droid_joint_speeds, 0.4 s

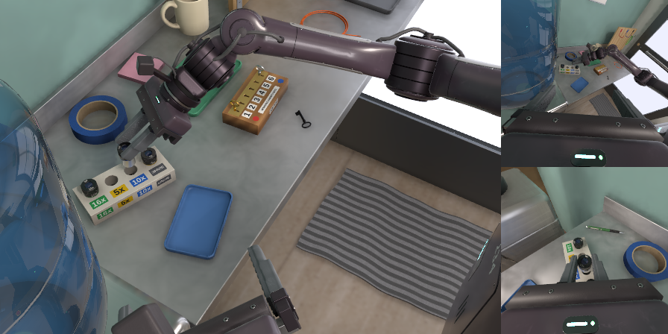R joints 60 27 -49 63 -55 -5 -132, 708 -60 98, 45 65 -62, 82 -57 -1, 27. L joints 14 71 55 144 -84 33 -52, 351 209 401, 60 -62 -50, -59 -77 24, 110. Torso joints 719. Camera 208 358 834, 31 -53 -79, -86 -52 0

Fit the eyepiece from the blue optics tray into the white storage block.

[-0.03, -0.02, -0.02, -0.04, 0.05, 0.02, -0.04, 1.00, 0.00, 0.00, 0.00, 0.00, 0.00, 0.00, 0.00, 0.00, 0.000]
